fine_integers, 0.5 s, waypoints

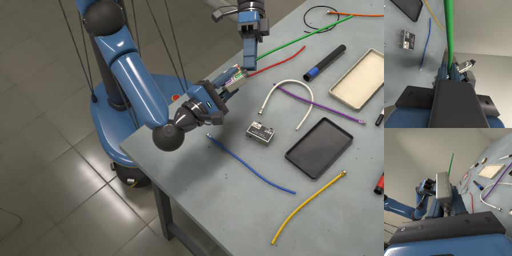R 567 -162 225, 16 98 14, 70 -2 -71, 24. L 574 -107 226, 51 -73 -45, 1 -52 85, 10. Base. Camera 876 -720 932, -35 44 -83, 79 61 -1
56708,-16197,22539,-14121,-4443,-7612,2402,57383,-10722,22646,20620,3313,5603,1040,0,0,0

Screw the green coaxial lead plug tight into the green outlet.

56772,-16002,22430,-14249,-4479,-7608,86,57555,-10656,22101,25785,11091,1538,0,-3,17,1
